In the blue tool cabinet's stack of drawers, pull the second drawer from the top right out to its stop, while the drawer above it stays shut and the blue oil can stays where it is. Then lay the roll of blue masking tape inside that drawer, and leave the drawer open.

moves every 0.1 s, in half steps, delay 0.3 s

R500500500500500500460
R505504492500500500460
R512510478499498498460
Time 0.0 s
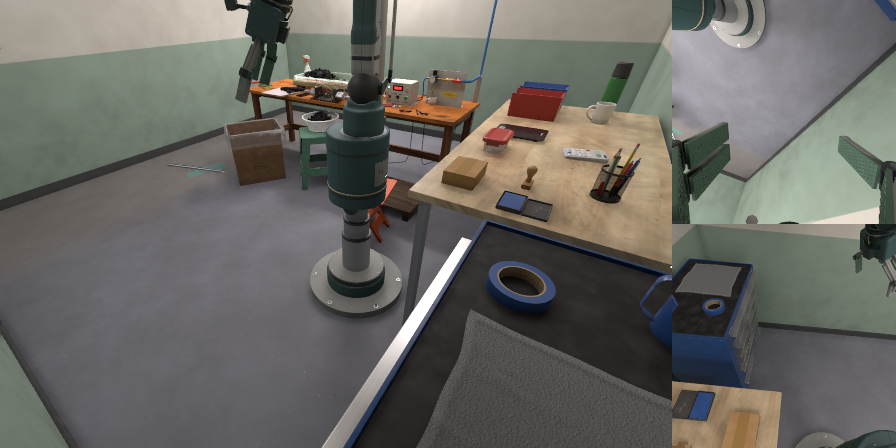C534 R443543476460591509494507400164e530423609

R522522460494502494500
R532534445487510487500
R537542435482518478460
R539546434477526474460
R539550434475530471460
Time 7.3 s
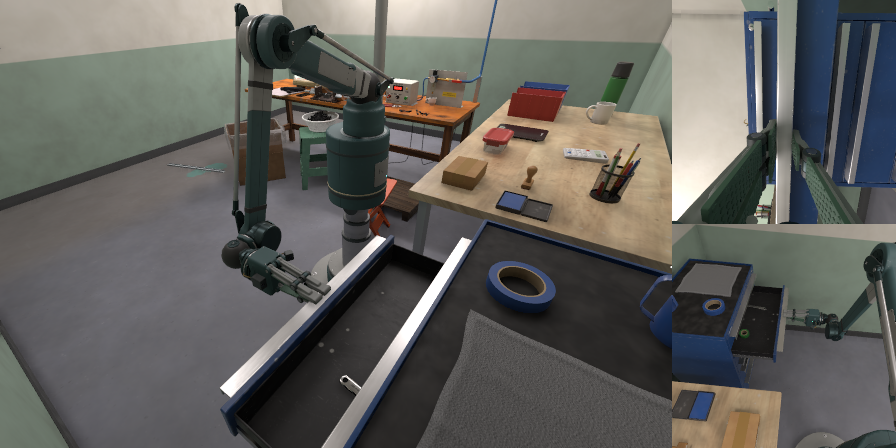C534 R483647390581499442501600499023e457517487

R440496547
R454496536
R467496527
R475496520
R480496517
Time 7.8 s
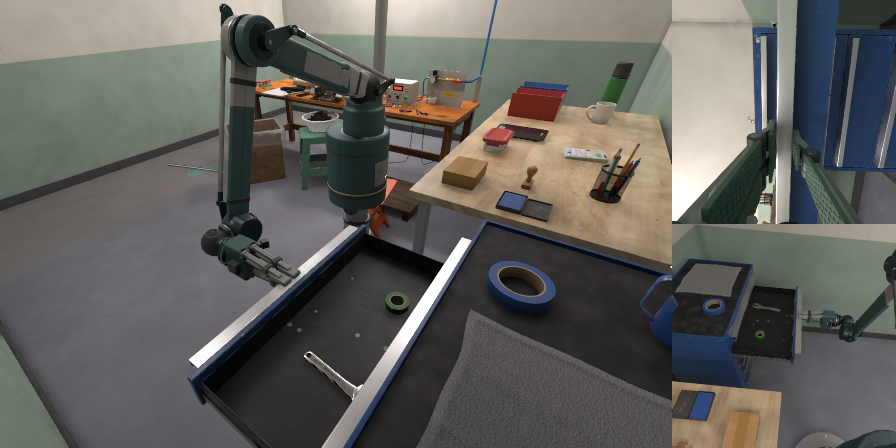C534 R462647405581499442501600499023e441517498

R485496514
R488496512
hold
hold
R485496514502500503540
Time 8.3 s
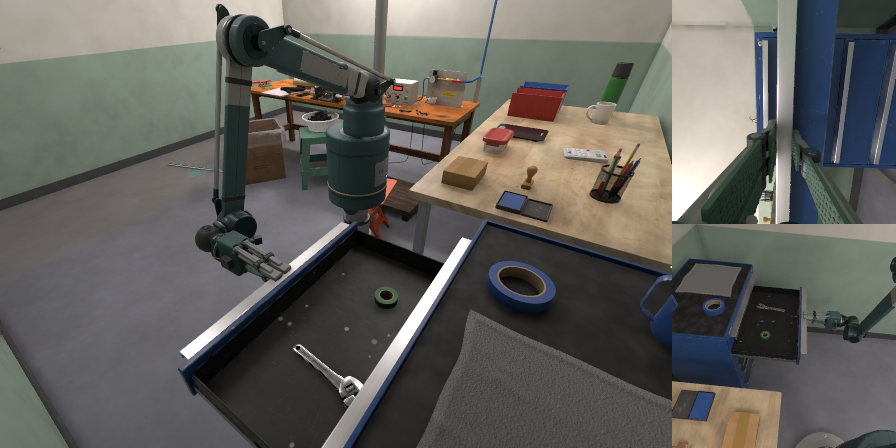C534 R458647408581499441501600499023e438517501

R478494518502500503540
R466492528501500502540
R454482536501502502540
R453450538503504505540
R478424525508504509540
R510420508512504512540
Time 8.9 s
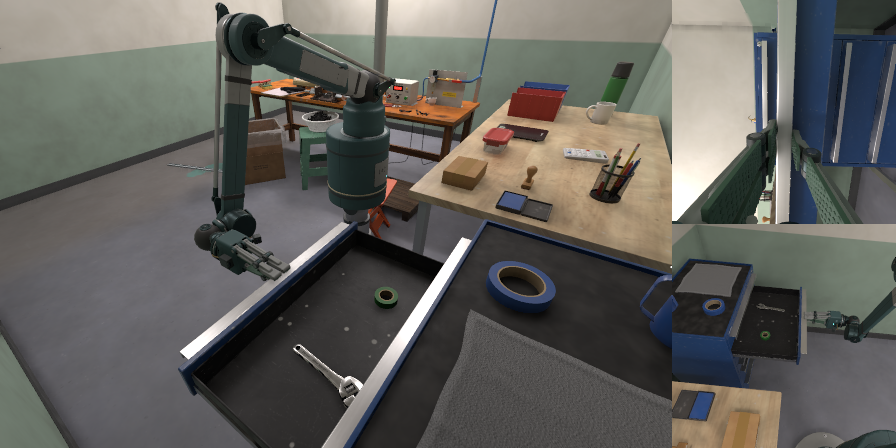C534 R456647411581500441500600500027e436515504

R527424498514504515540
R539426490513502518540
R546428490513500518527
R553432486514500519500
R561432481513498520500
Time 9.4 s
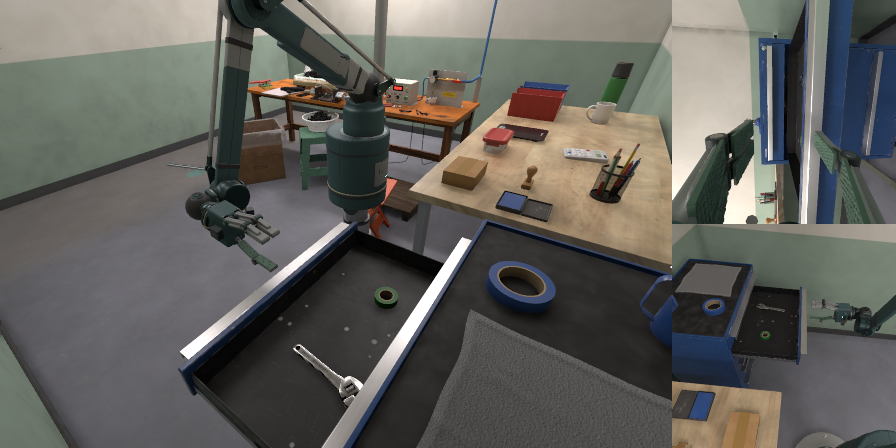C534 R454627415578515439489599510122e447485516

R567432480514496522500
R575434477515496524500
R586434475511492526500
R591436472511490529500
R594440470509490530500
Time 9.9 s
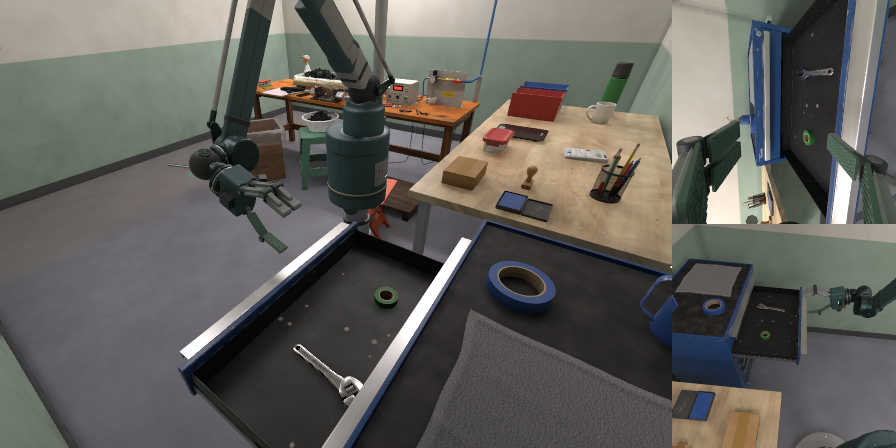C534 R471608411575540447468592523138e473457528

R598442468507488531500
R601448466505486530500
R604452466505486530500
R602456463500484531500
R605460461498482532500
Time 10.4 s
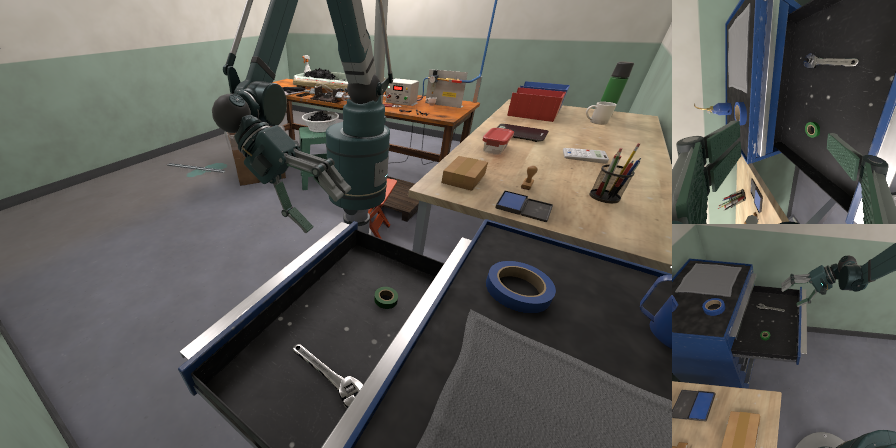C534 R496591403564567462439574527138e500441541

R605466461497482530500
R610470460496482531500
R607474457493480530500
R611480455491480531500
R608488454488480531500
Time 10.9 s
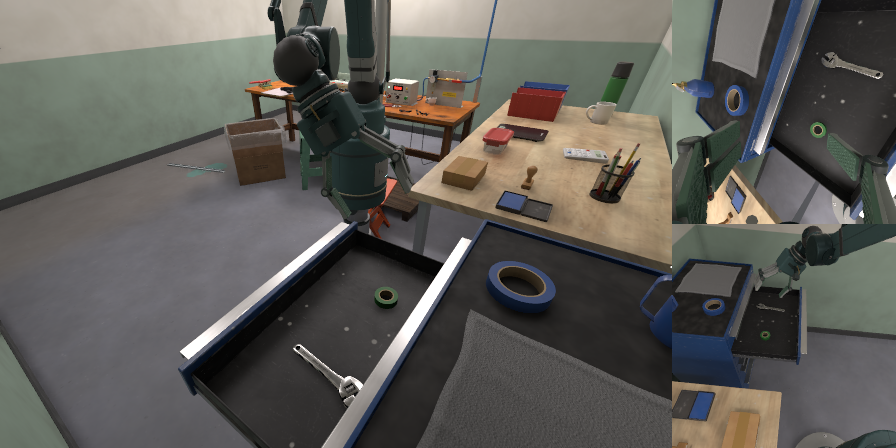C534 R525580393545585474415550516138e519435546

R611494455487478532500
R610502450486478530500
R610510450485478528500
R605522449485480526500
R596532450487482520500
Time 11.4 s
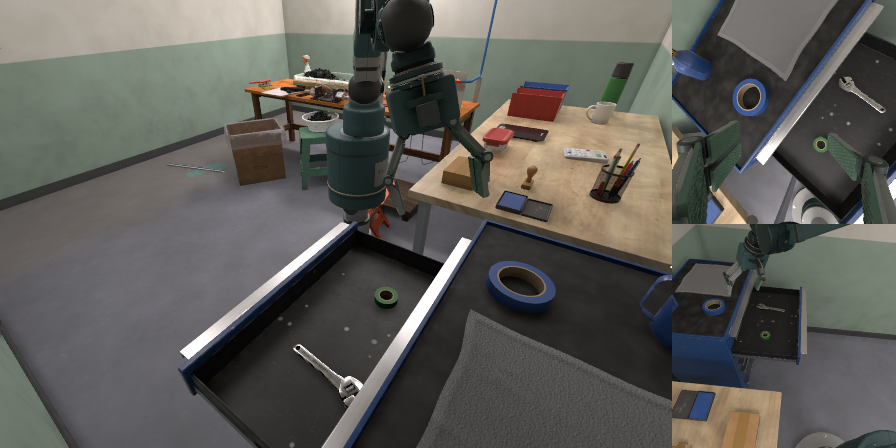C534 R554576381521594474402520494138e533436543

R579538453492488510500
R559536466496494500500
R537530477496498498500
R520520487
R507510493
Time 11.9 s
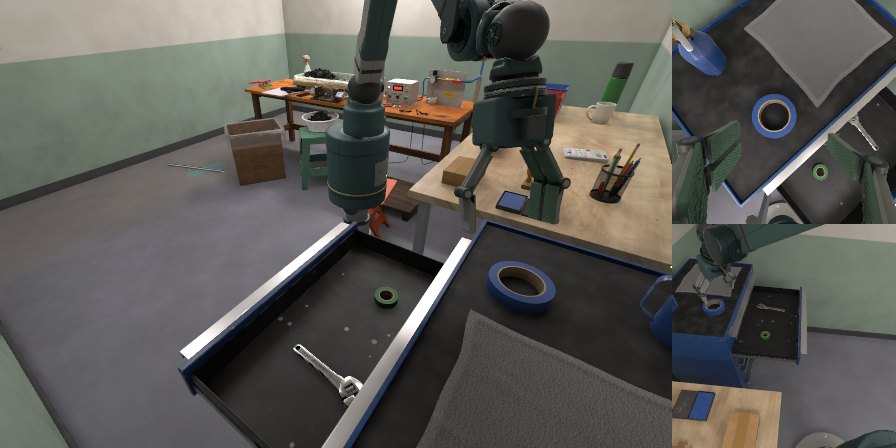C534 R579582369506595468402499479138e545443532

hold
hold
R502518496
R505536490
R507554481
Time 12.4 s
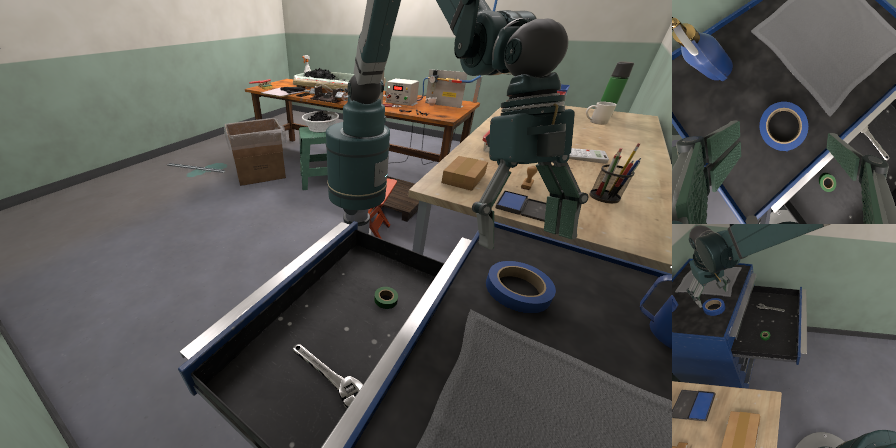C534 R583586366507594467402500478138e546444530

R507562481
R506560482
R503546486
R503532489
R502522492
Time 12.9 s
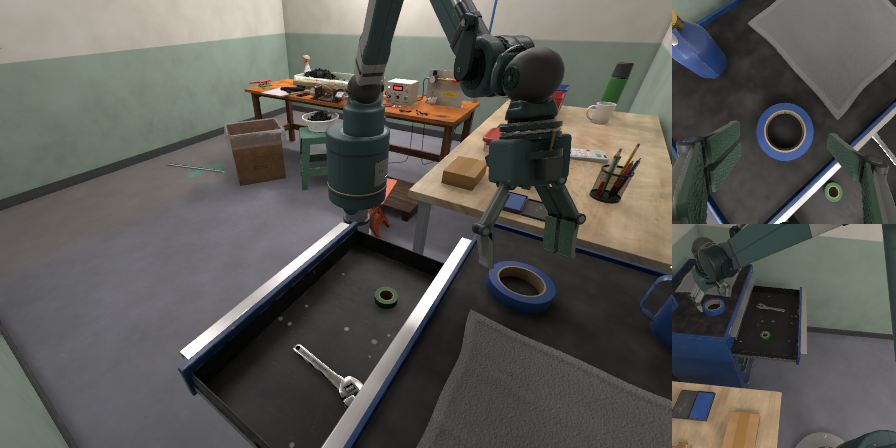C534 R585599362507594467402500478138e548451521

R500512496
hold
hold
hold
R500500500500500500460
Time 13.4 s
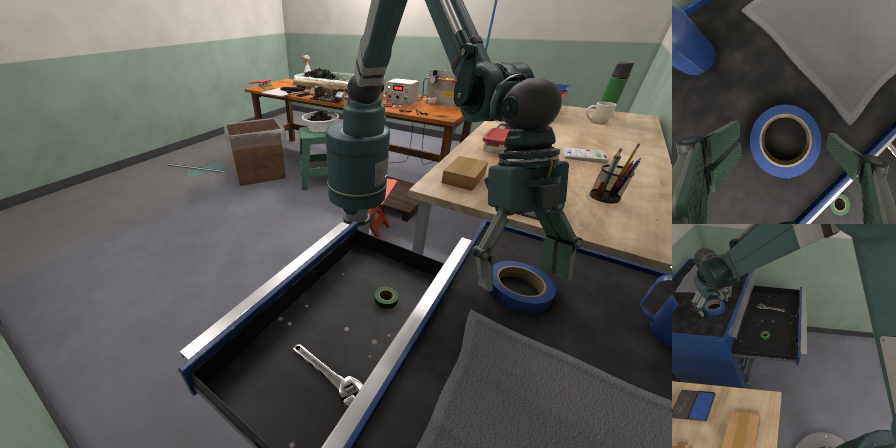C534 R585606360507594467402500478138e549454517

R501500502500500500460
R500500500500500500460
R500500500500500500460
R500500500500500500460
R500500500500500500490
R500498500500500500490
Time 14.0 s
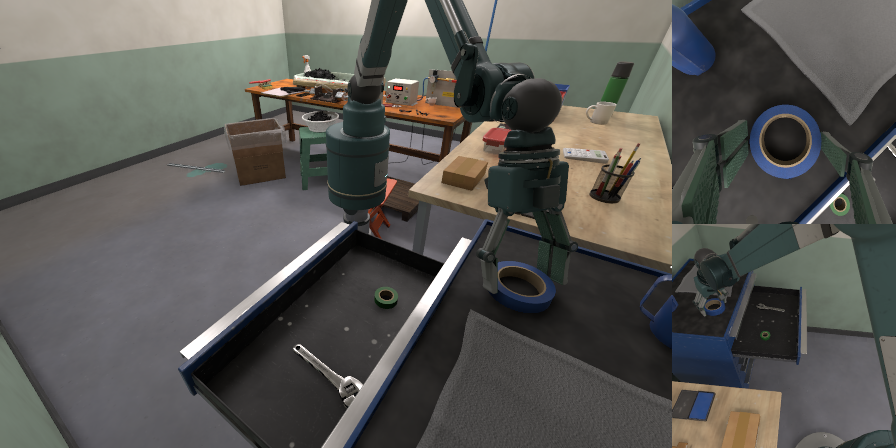C534 R585605360507594467402500478109e549454517

R500488500500500500490
R498474501
R494456501
R488446500
R480448503
R476458503
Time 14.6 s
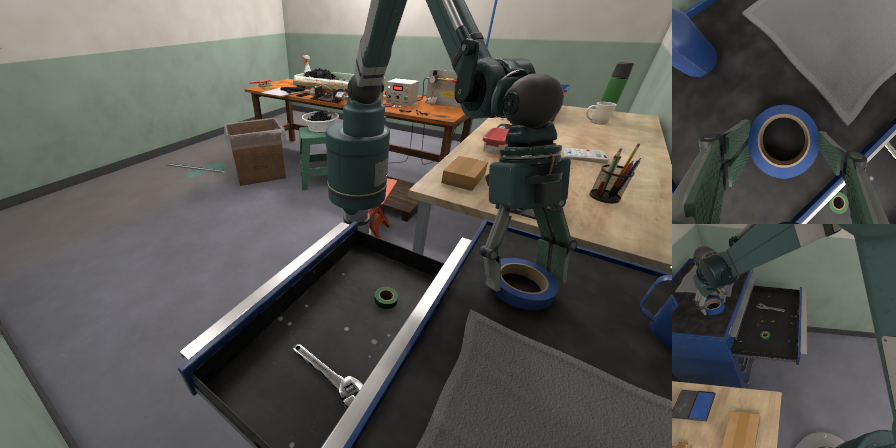C534 R585602360507594467402500478110e548452520

R479476504
R485490502
R491496501
hold
hold
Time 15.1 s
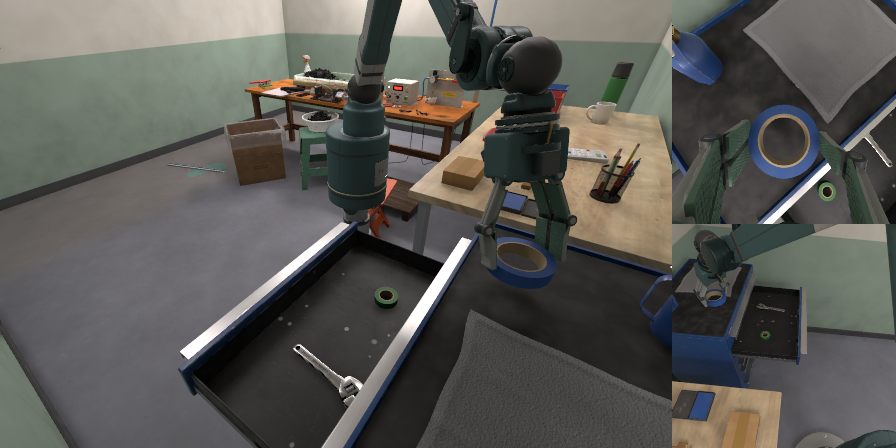C534 R580591361508594467402500478110e545448525

hold
R485494502
R468490506500502500500
R444486509500506500500
R425486511500510500500
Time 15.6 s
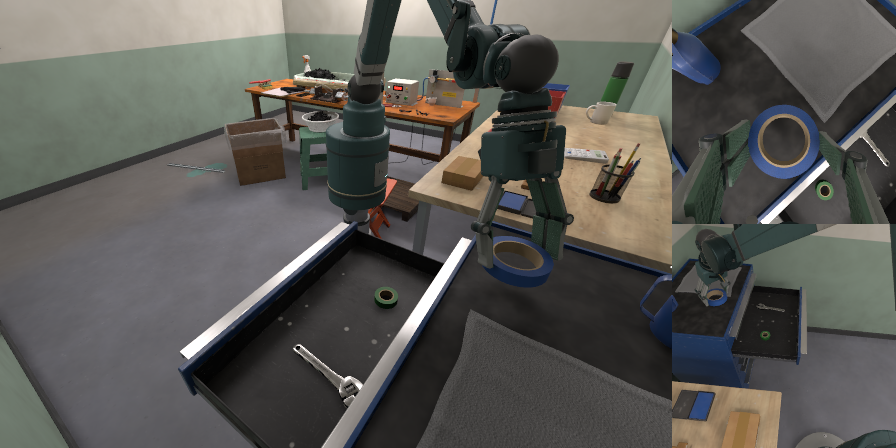C534 R577590361507594467402500478110e545447525

R409490516500514500500
R400496517501516502500
R399508515502516503500
R399520515501516502500
R402532516501518502500
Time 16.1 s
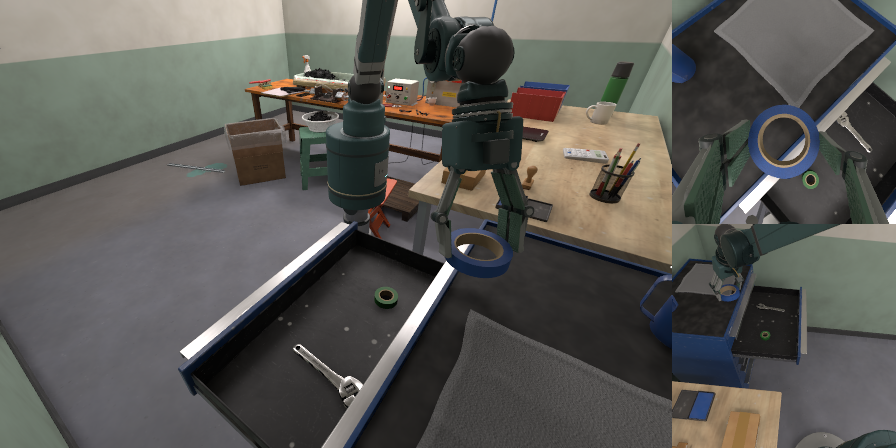C534 R556587364505594466401501488110e537443530

R406542516502518503500
R414554513502516503500
R419562513502516503500
R426570513501518502500
R434576511501518502500
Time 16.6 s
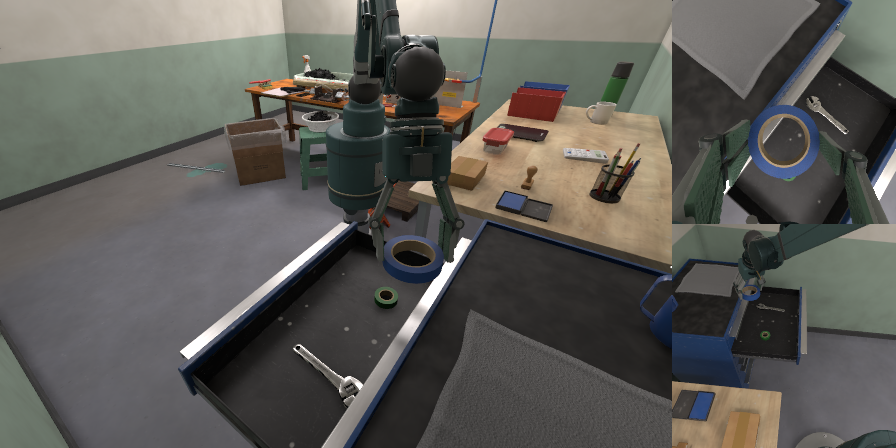C534 R532596368500594466400501502110e531443530

R440582509502516503500
R449588508504516502500
R458592507504516502500
R464594506503516501500
R473598505503512501500
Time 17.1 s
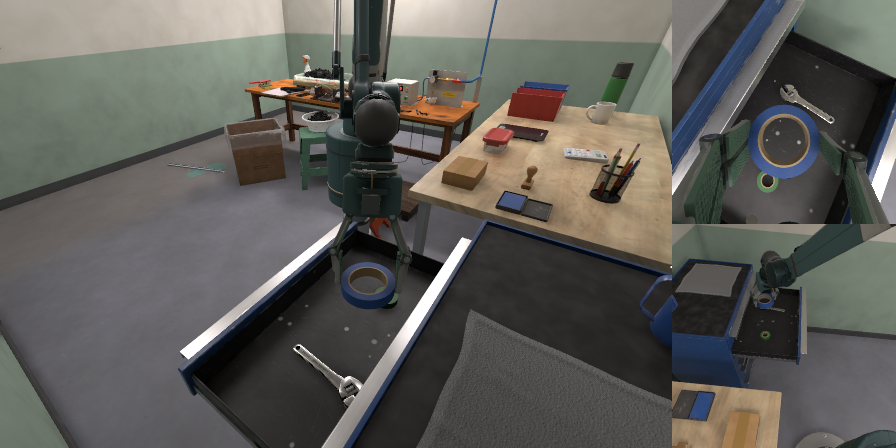C534 R512619371494594466402501519110e523451518

R480598503503506501500
R489586502
R495570503
R499550503
R500534500
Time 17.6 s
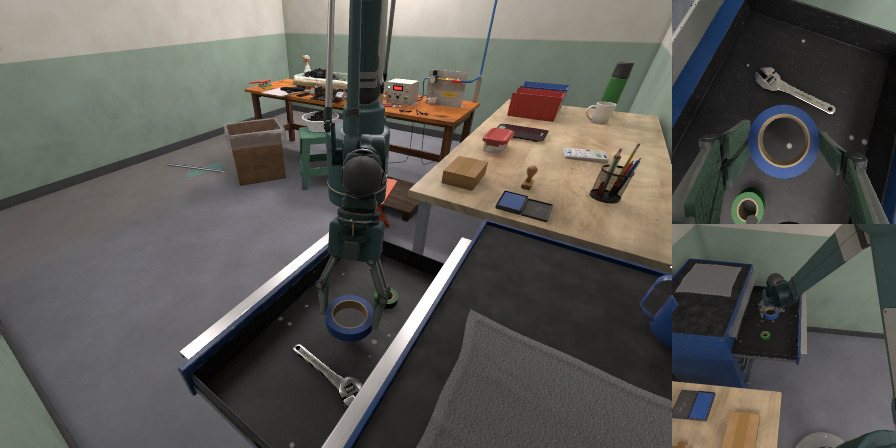C534 R505646372491594467404500527110e520464503

R500522500
R500518500
R500508500
hold
hold
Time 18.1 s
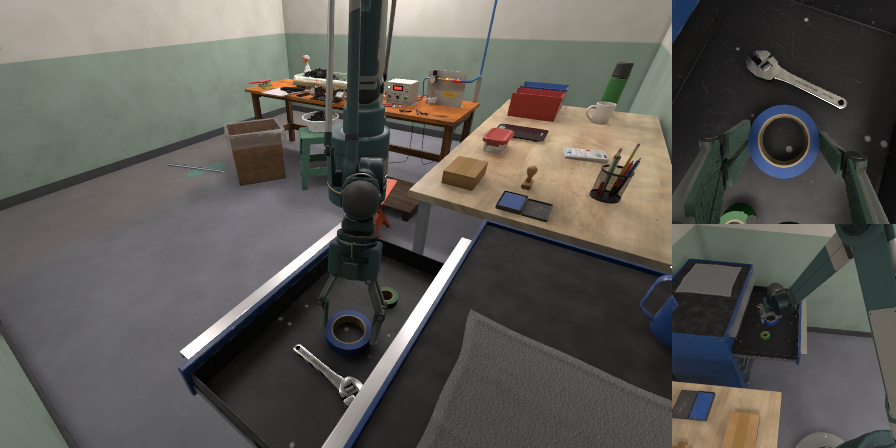C534 R504656373491594467404500527110e520470497

R499504498500500500528
hold
hold
hold
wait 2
R501490502
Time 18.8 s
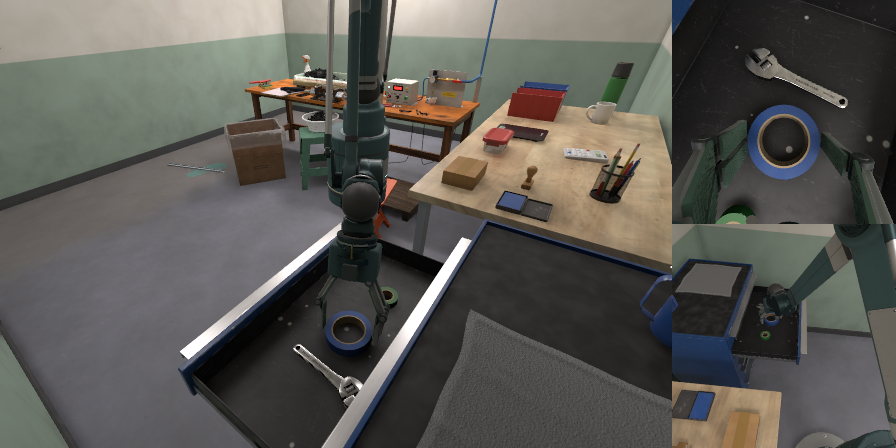C534 R504657373491594467404500527130e520471497

R501474502
R502450503
R501428506
R502410511
R505402516
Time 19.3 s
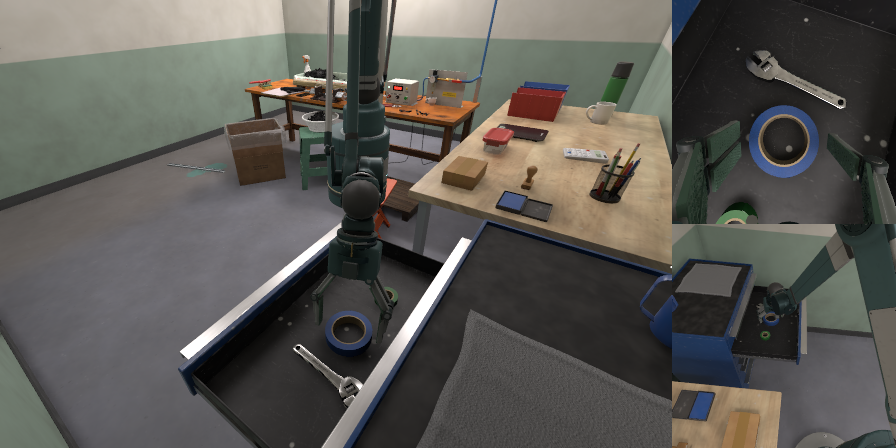C534 R505652373491594468404500527138e520467500

R505396520
R506396522
R508404524
R506416522
R505438516
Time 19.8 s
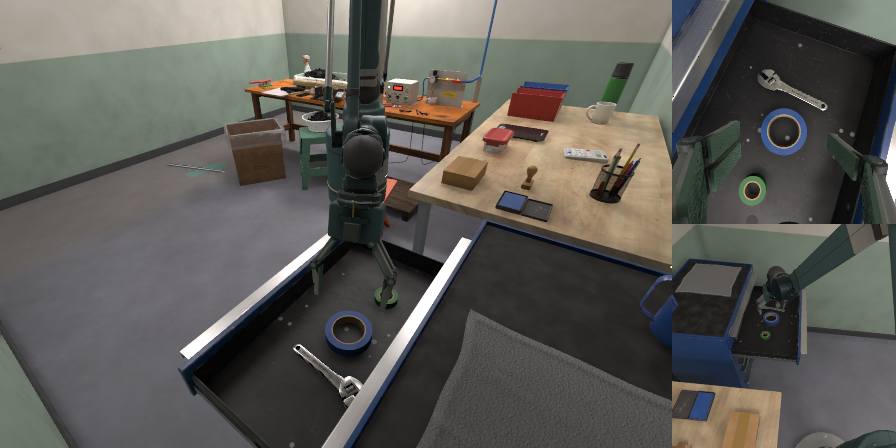C534 R506626377491594468404500527138e522451519

R504462510
R503480505
hold
hold
hold
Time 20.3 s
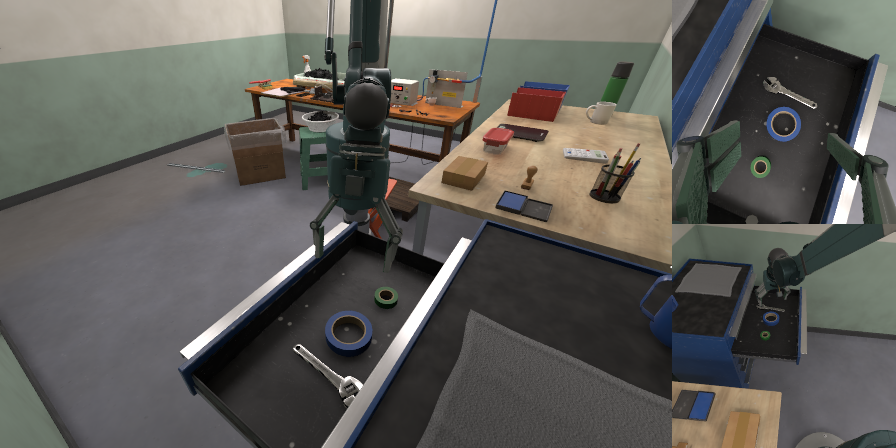C534 R507608381491594468404500527138e523443530

R500500500
hold
hold
hold
hold
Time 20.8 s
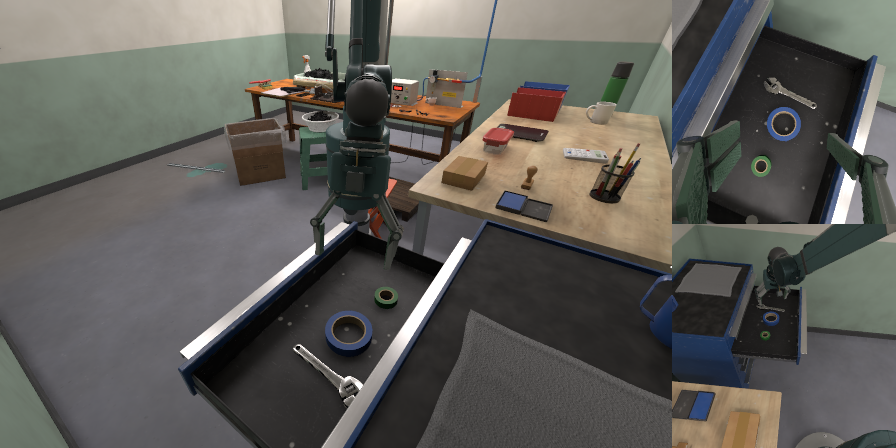C534 R507608382491594468404500527138e523443531

hold
hold
hold
hold
hold
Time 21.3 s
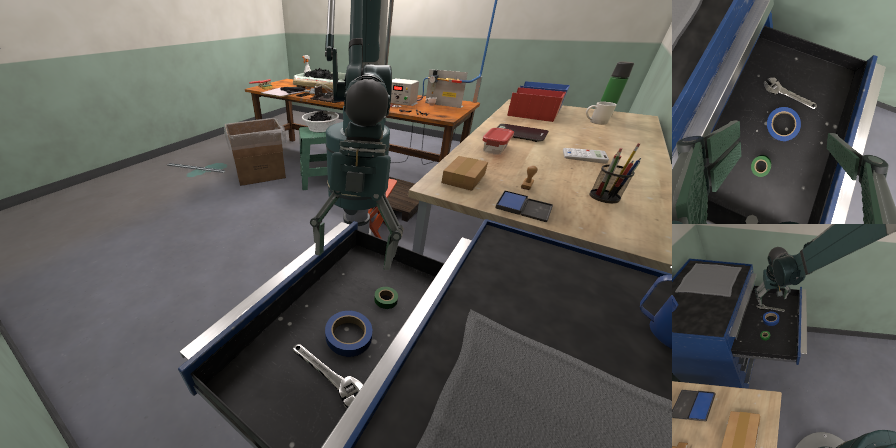C534 R507608382491594467404500527138e523443531

done
